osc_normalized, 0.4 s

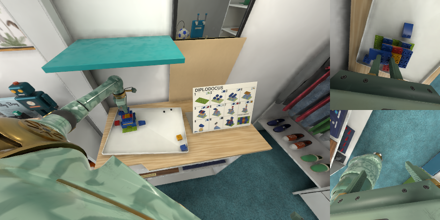R 246 -330 -5, 0 0 -100, 0 -100 0, 110. L 410 527 107, 1 -1 -100, -72 -69 0, 24. Base. Head 31 47. Camera 110 40 647, 58 35 -73, 51 -86 0

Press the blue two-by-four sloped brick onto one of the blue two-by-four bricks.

[0.000, 0.000, 0.000, 0.000, 0.000, 0.000, -1.00, 0.004, 0.003, 0.031, 0.006, 0.000, -0.006, 0.29, 0.000, 0.000, 0.000, 0.000, 0.000]
